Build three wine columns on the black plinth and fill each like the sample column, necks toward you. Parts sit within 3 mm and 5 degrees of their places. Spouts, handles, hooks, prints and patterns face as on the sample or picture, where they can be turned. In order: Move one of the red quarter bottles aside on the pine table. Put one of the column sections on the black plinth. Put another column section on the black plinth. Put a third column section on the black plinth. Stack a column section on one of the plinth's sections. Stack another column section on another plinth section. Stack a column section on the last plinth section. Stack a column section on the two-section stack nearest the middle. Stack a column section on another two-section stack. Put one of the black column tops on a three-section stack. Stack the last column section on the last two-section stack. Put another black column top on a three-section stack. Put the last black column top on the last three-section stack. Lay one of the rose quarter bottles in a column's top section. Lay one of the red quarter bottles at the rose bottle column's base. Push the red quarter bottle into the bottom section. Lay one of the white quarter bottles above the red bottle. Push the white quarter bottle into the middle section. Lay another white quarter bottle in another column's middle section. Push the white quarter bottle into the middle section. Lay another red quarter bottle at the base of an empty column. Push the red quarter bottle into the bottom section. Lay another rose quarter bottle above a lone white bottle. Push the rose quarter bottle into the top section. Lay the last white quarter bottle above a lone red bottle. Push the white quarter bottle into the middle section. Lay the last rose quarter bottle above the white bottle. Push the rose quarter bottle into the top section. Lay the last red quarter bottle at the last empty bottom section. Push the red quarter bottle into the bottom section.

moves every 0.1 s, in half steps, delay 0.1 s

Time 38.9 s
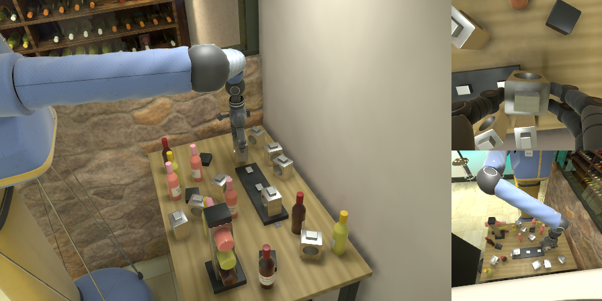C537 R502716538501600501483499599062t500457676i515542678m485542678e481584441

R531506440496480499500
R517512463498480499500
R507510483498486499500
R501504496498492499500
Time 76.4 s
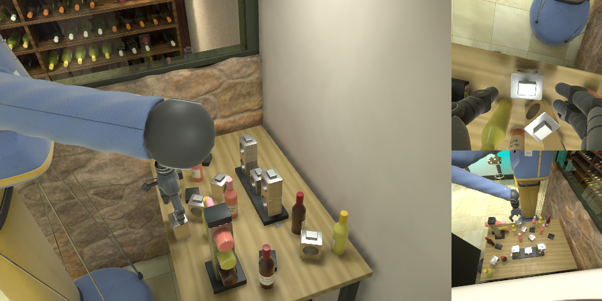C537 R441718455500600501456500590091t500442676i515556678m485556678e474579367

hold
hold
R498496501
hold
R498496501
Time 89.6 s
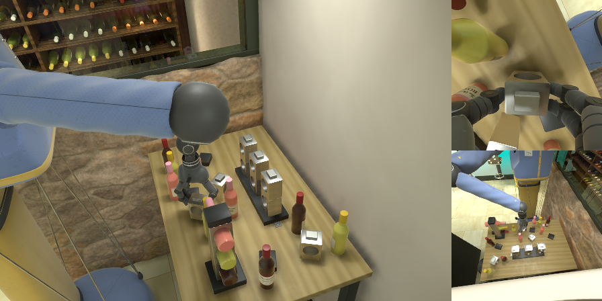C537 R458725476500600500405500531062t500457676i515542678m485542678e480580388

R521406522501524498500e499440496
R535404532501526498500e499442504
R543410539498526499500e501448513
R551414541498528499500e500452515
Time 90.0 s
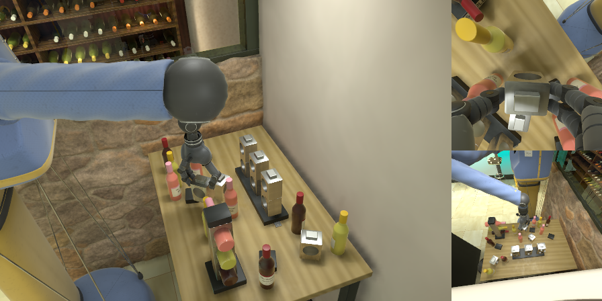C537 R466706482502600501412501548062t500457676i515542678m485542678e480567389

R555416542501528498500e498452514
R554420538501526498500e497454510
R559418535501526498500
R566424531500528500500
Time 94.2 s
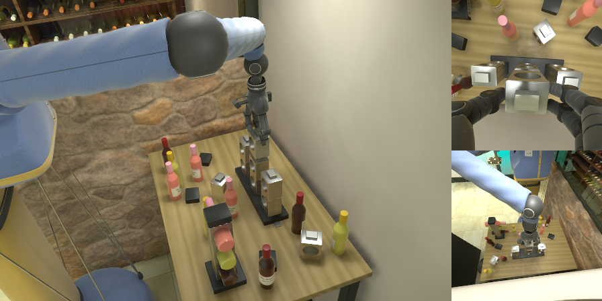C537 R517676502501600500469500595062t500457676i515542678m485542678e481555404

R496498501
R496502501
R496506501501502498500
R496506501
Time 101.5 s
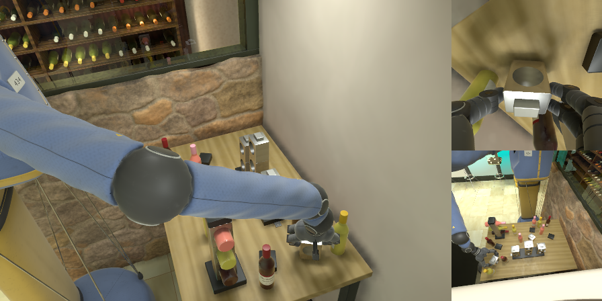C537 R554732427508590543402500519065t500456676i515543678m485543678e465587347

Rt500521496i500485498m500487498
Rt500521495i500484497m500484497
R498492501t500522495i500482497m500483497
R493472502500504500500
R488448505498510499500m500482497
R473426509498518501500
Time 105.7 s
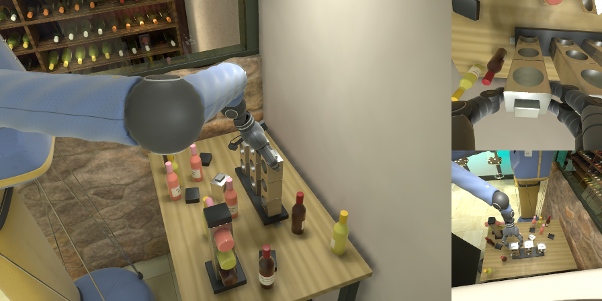C537 R525683474542589515469499595062t500458676i515542678m485542678e472565361

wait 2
R498500501t500516497i500487498m500487498
Rt500506499i500496499m500496499
Rt500499500i500501500m500501500
Rt500498500i500502500m500502500
Rt500497500i500503500m500502500
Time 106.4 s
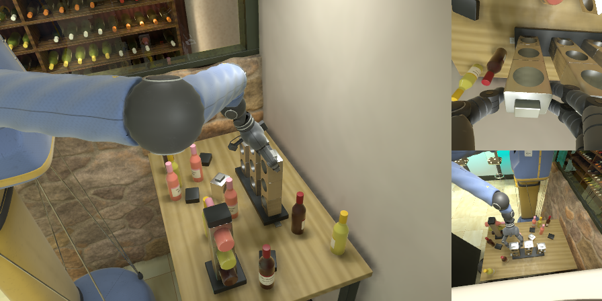C537 R525683474542589515469499595066t500456676i515544678m485544678e472565361

Rt500496500i500504500m500504500
Rt500491500i500507500m500507500
Rt500493500i500505500
hold
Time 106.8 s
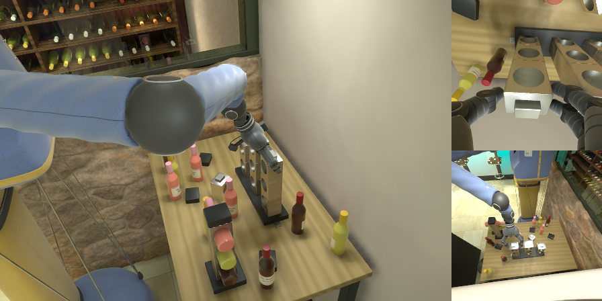C537 R525684474542589515469499595079t500448676i515550678m485550678e472565361

R496496501m500501500
hold
hold
R495476503t500501500i500499500m500499500e499488498
R495456503e497474497
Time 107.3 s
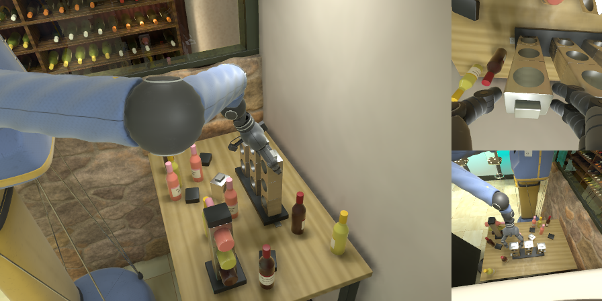C537 R525682474542589515469499595081t500447676i515551678m485551678e471564361

R498450501503508503500
R497454497507518506500
R498452491508526508500
R498454485510532509500
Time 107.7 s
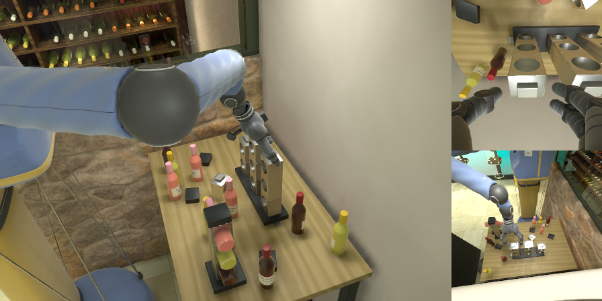C537 R524672473541590514481493598080t500448676i515550678m485551678e470559359

R500460479512534510500
R498470470510534509500
R498482462507532510500e487494473
R496494455509534511500
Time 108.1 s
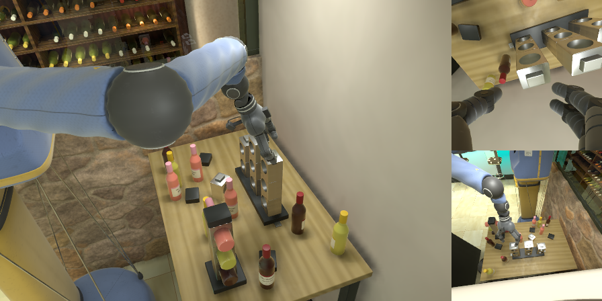C537 R525666466537592512507485599080t500448676i515550678m485551678e468557355

R498506448507534510500
R497518443506534510500
R498528439506534510500
R498536441506534510500e483524464
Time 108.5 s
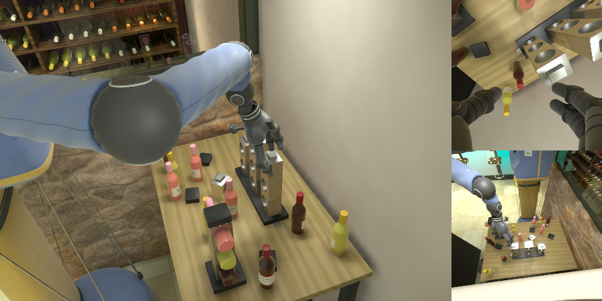C537 R525670453532594508534481592080t500448676i515550678m485550678e464560347

R498542448506534510500e488522476
R498546454506534510500
R497550460506534510500
R496554463506534510500
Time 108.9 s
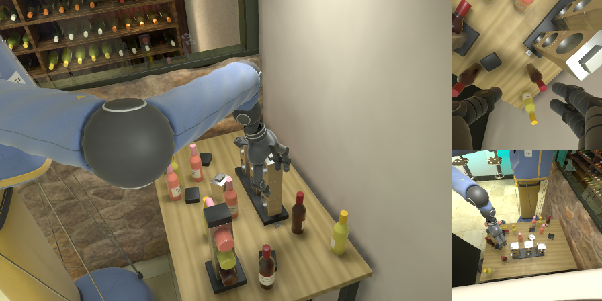C537 R525681442526596505558480579080t500448676i515550678m485550678e462566342

R494558469506534510500
R491562473506534510500e501530498
R489562472506534510500
R487564473506534510500
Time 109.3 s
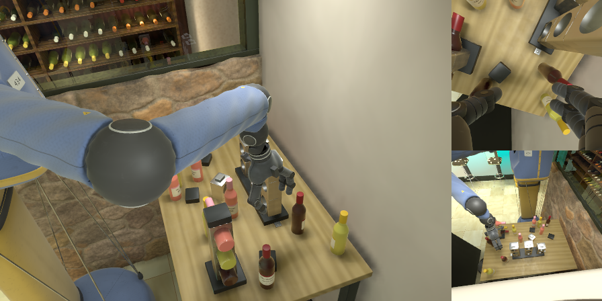C537 R524695435519598503578483560080t500448676i515550678m485550678e462572341

R485564471503534511500
R485564471503534511500
R485564471504534509500
R485566471504534509500e498534499
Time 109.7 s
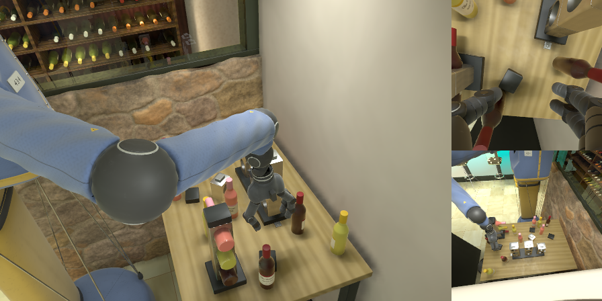C537 R521710428511599502592489537080t500448676i515550678m485550678e461581340

R485566473502534509500
R486564477502534509500
R486564482500534508500
R492558485500532508500
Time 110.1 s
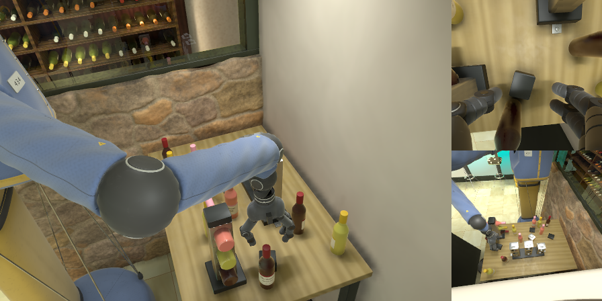C537 R518726423504600501599496511080t500448676i515550678m485550678e461589342

R494546492500526508500
R495534496498518506500e511520522
R496516499
R498502501
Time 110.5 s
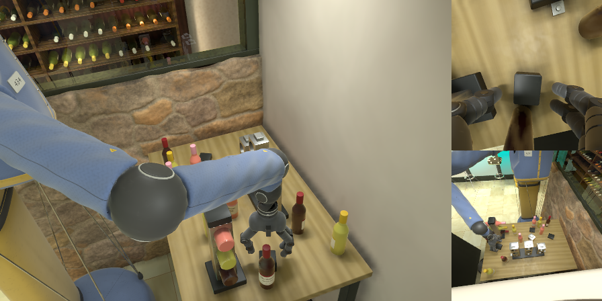C537 R518734421500600500600500497080t500448676i515550678m485550678e462593345

hold
hold
R498508501501500498500t500504500i500496500m500496500
R498520501t500505500i500495500m500495500
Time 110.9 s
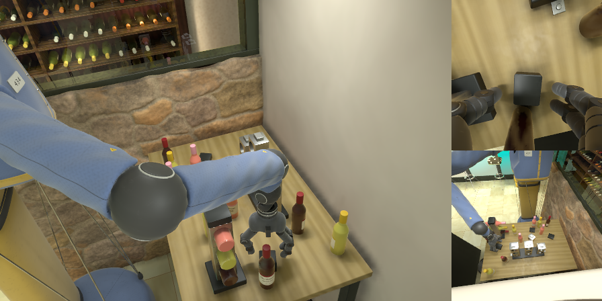C537 R518735421500600500600500497078t500449676i515549678m485550678e462594345

R498528499t500505500i500495500m500495500
R499528502t500505500i500495500m500495500
R498526501t500505500i500495500m500495500
R498522501t500505500i500495500m500495500
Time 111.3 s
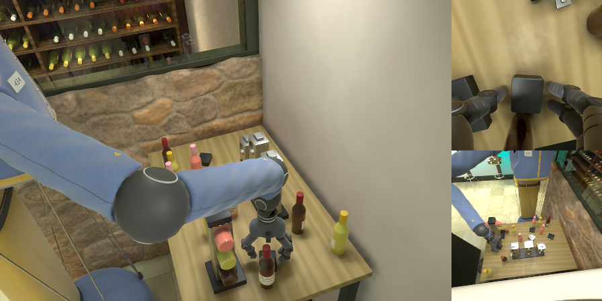C537 R518742422500600500600500497065t500455676i515543678m485543678e463598346

R498514501t500505500i500495500m500495500
R498506501t500505500i500495500m500495500
Rt500505500i500495500m500495500
Rt500505500i500495500m500495500
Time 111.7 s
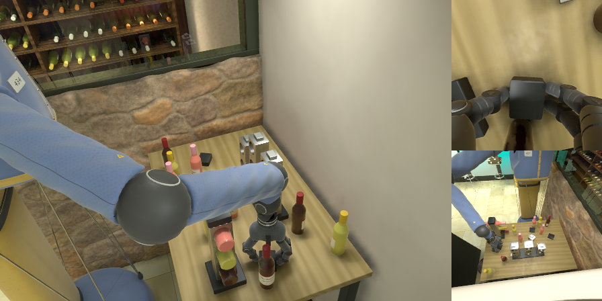C537 R518744422500600500600500497054t500461676i515537678m485538678e463599347

Rt500500501i500499500m500499500
Rt500507499i500495499m500494499
Rt500516496i500489497m500489497
Rt500522493i500484496m500484496
R498494501t500520494
R498472501t500521494i500483496m500483496
R499446504500498500500e502474494
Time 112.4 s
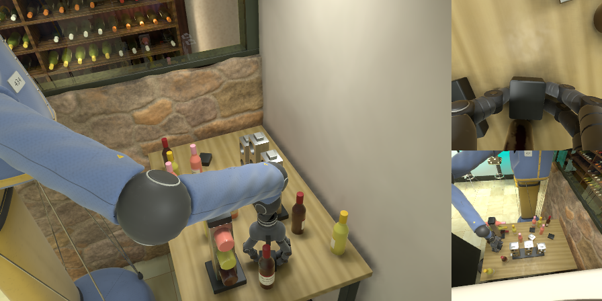C537 R518744421500600500600500497050t500464676i515536678m485536678e462598346

R501422513500496500500e504460495
R504406522500496500500e506460500
R508400531e507460504
R511400536501498502500e511460511
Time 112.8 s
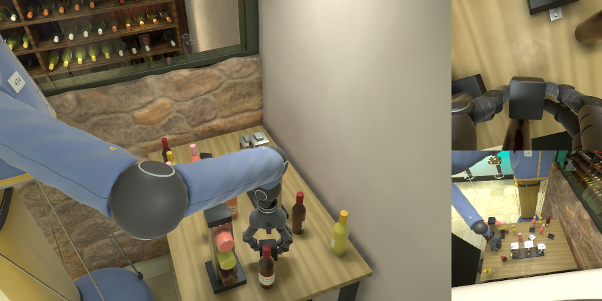C537 R519727425501600501600499499050t500464676i515536678m485536678e463589345

R512404539501498502500e511462513
R512404541e515464521
R509402544e514460523
R509404544499498502500e514464525
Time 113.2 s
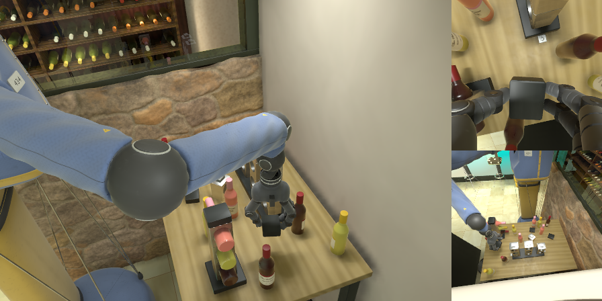C537 R522706433500600502600500501050t500464676i515536678m485536678e465579348

R508406546
R507406548
R506408552500498500500e516460531
R505412555500496500500e518454540
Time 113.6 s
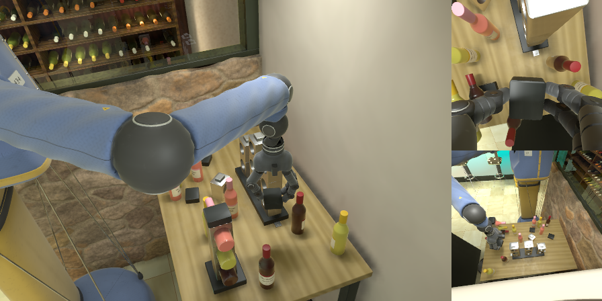C537 R524686443500600502600500501050t500464676i515536678m485536678e468571353

R505418564500494500500e520430553
R504424574500490500500e522408570
R504442584498484499500e522406585
R500462589498480499500e523436589
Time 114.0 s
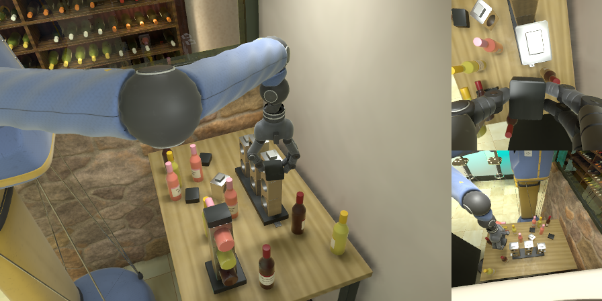C537 R525669457500600502600500508050t500464676i515536678m485536678e473552368

R500484583498478499500e522474579
R498502568499476498500e518496563
R497510541501480498500
R497508520501486498500
